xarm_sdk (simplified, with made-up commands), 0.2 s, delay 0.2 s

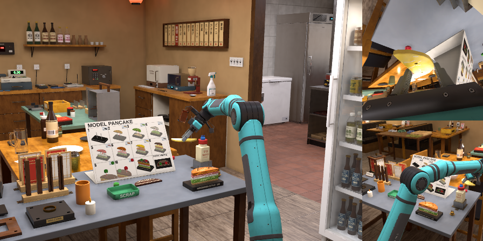R 938 -88 137, 30 59 -76, -89 46 1, 55. Base. Camera -963 861 645, 88 -43 -19, -44 -90 1
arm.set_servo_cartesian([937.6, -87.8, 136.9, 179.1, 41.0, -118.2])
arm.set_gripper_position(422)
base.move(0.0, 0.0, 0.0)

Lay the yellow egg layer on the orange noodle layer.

arm.set_servo_cartesian([904.0, -79.2, 212.0, 179.9, 41.0, -146.5])
arm.set_gripper_position(347)
